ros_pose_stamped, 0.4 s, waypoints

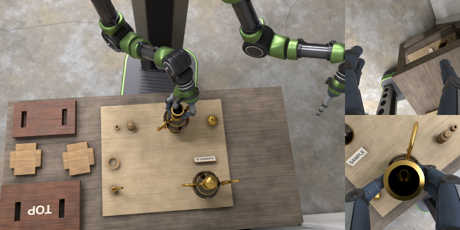R 426 113 196, 34 -19 -92, -45 -89 1, 33, tips 0 -26 145, 12 25 146, -12 25 146. L 305 702 161, 5 12 -99, 91 -42 0, 126, tips 0 75 145, 12 -74 147, -12 -74 147. Base. Camera 769 84 1388, -27 1 -96, -7 100 3
right_pose: {position: {x: 0.4257, y: 0.1125, z: 0.1965}, orientation: {x: 0.953, y: -0.228, z: 0.193, w: 0.053}}
right_gripper: {position: 0.0334}
right_thumb: {thumb_x: 0.0000, thumb_y: -0.0259, thumb_z: 0.1453}
right_index: {index_x: 0.0115, index_y: 0.0247, index_z: 0.1464}
right_middle: {middle_x: -0.0115, middle_y: 0.0246, middle_z: 0.1463}
left_pose: {position: {x: 0.3046, y: 0.7018, z: 0.1614}, orientation: {x: -0.842, y: -0.535, z: -0.054, w: 0.035}}
left_gripper: {position: 0.1261}
left_thumb: {thumb_x: 0.0000, thumb_y: 0.0752, thumb_z: 0.1454}
left_index: {index_x: 0.0115, index_y: -0.0741, index_z: 0.1465}
left_middle: {middle_x: -0.0115, middle_y: -0.0741, middle_z: 0.1465}
base: {forward: 0.0000, left: 0.0000, turn_left: 0.000}

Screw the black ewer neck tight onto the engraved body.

right_pose: {position: {x: 0.4239, y: 0.1104, z: 0.1945}, orientation: {x: 0.947, y: 0.250, z: 0.193, w: -0.049}}
right_gripper: {position: 0.0336}
right_thumb: {thumb_x: 0.0000, thumb_y: -0.0257, thumb_z: 0.1450}
right_index: {index_x: 0.0115, index_y: 0.0248, index_z: 0.1462}
right_middle: {middle_x: -0.0115, middle_y: 0.0247, middle_z: 0.1469}
left_pose: {position: {x: 0.3042, y: 0.7009, z: 0.1621}, orientation: {x: -0.842, y: -0.535, z: -0.055, w: 0.036}}
base: {forward: -0.0006, left: -0.0004, turn_left: 0.000}
